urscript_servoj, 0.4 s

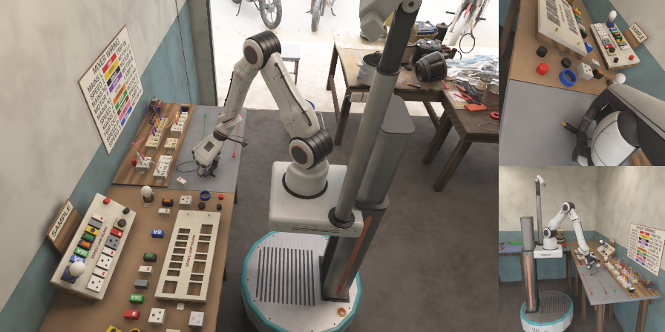R joints 41 37 123 -93 -45 28, 481 -189 3, 14 -11 -98, 63 78 0, 0, tips 24 56 155, 27 73 156, 10 64 89, -15 61 79, -32 60 72. Torso joints 584. Base. Camera 186 869 1132, 7 -70 -71, -100 -9 0
servoj([0.7169, 0.6385, 2.1458, -1.6316, -0.7896, 0.4940])
rq_move(255)
set_thumb([0.024, 0.056, 0.155])
set_index([0.027, 0.073, 0.156])
set_middle([0.010, 0.064, 0.089])
set_ring([-0.015, 0.061, 0.079])
set_little([-0.032, 0.060, 0.072])
set_torso([0.584])
set_base([0.000, 0.000, 0.0000])

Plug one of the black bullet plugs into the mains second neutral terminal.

set_thumb([0.025, 0.060, 0.152])
set_index([0.027, 0.070, 0.153])
set_middle([0.010, 0.063, 0.091])
set_ring([-0.014, 0.060, 0.080])
set_little([-0.031, 0.059, 0.073])
set_base([0.000, 0.000, -0.0004])
